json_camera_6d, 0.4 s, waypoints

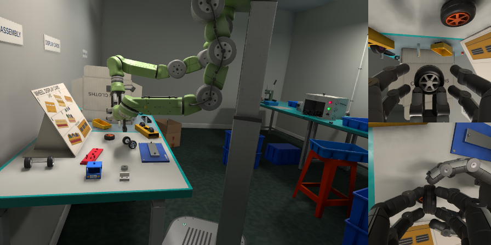R -327 -50 1128, 7 99 -12, 41 -14 -90, 14, tips 19 -15 145, 18 15 146, -18 14 145, -18 -16 145. L -321 -31 1115, -44 13 89, -89 -1 -45, 61, tips 18 38 147, 18 -38 147, -18 -39 147, -18 38 147. Base. Camera 1159, 9 -97 -22
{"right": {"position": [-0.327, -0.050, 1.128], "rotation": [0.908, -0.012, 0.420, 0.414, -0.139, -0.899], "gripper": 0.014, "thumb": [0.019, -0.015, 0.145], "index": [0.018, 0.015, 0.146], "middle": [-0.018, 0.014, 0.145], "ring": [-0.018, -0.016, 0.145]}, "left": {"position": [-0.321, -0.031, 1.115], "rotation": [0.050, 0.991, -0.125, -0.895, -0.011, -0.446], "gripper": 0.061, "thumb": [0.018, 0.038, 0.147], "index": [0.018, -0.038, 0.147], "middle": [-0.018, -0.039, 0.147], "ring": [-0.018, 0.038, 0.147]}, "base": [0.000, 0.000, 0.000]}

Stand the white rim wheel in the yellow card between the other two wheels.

{"right": {"position": [-0.315, -0.055, 1.154], "rotation": [0.788, -0.025, 0.615, 0.609, -0.105, -0.786], "gripper": 0.000, "thumb": [0.019, 0.009, 0.132], "index": [0.018, -0.022, 0.124], "middle": [-0.018, -0.020, 0.125], "ring": [-0.018, 0.020, 0.124]}, "left": {"position": [-0.310, -0.027, 1.092], "rotation": [0.050, 0.991, -0.125, -0.895, -0.011, -0.446], "gripper": 0.062, "thumb": [0.018, 0.038, 0.147], "index": [0.018, -0.039, 0.147], "middle": [-0.018, -0.038, 0.147], "ring": [-0.018, 0.038, 0.147]}, "base": [0.000, 0.000, 0.001]}
